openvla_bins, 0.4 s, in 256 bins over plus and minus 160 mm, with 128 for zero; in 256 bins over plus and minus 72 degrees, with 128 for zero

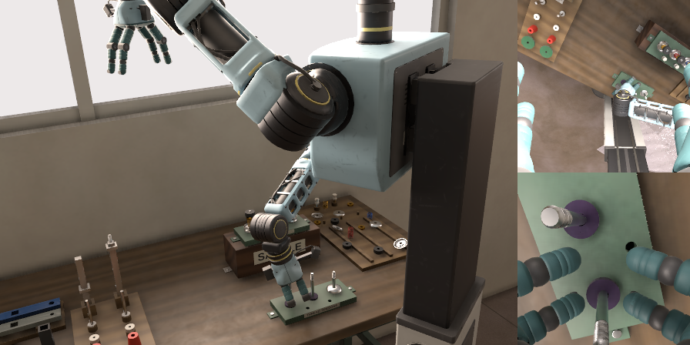R 101 314 1213, 35 85 40, 15 37 -92, 27, tips 19 -21 109, 19 22 109, -19 22 109, -19 -22 109. L -265 -245 1100, 5 93 37, 59 -33 73, 112, tips 19 66 131, 19 -66 131, -19 -66 131, -19 66 131. Base. Camera 777, -5 -93 -37

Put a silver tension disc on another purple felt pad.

136 74 120 128 129 129 62 128 128 128 128 128 128 128 128 128 128 128 128 128 128 128 128 128 128 255 128 128 128 128 128 128 128 128 128 128 128 128 128 128 128
